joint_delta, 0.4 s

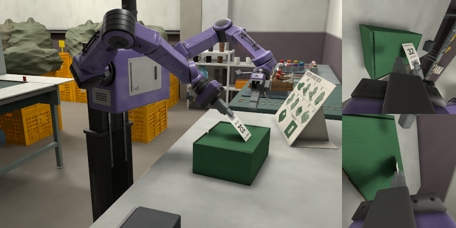R joints 126 17 60 120 -103 -73 38, 505 16 194, 75 13 -64, 63 11 77, 0. L joints 133 45 36 100 -6 -51 34, 539 142 198, 11 -66 -74, 13 -73 67, 0. Torso joints 718. Base. Camera 1006 -963 508, -59 76 -28, 79 61 -1

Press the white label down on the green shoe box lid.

R459484466536427474587499 L427382544467506603501501 B500500500
